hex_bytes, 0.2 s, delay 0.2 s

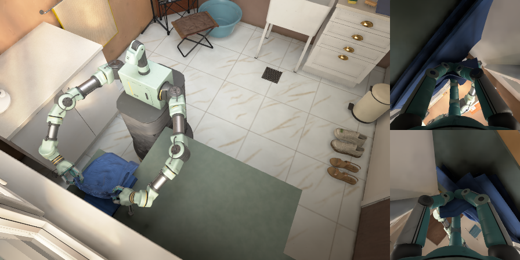R -643 1322 410, 62 53 -58, 48 34 81, 7, tips 0 -11 146, 11 1 146, -9 9 147. L -437 1326 338, -83 53 19, -41 -33 -85, 1, tips 0 2 147, 4 -6 148, -12 -10 146. Base. Camera 2183, 0 87 49, 100 0 0

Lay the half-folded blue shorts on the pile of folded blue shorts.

7E67FB7FB800800800CF68007ED80281B7F98057FD81C80A800800800800800800B57800800800800800800800800800800800800
